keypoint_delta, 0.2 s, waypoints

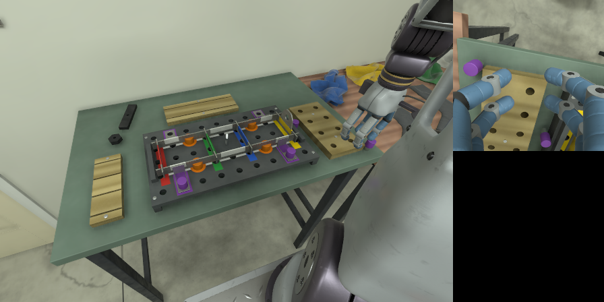R 347 385 411, -1 100 0, -85 -1 -53, 36, tips 18 -26 146, 18 26 146, -18 27 147, -18 -26 147. Camera 461, 0 73 68, 100 0 0

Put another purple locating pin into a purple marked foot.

R560504518504500503498501496t500500500i500499500m500500500r500500500
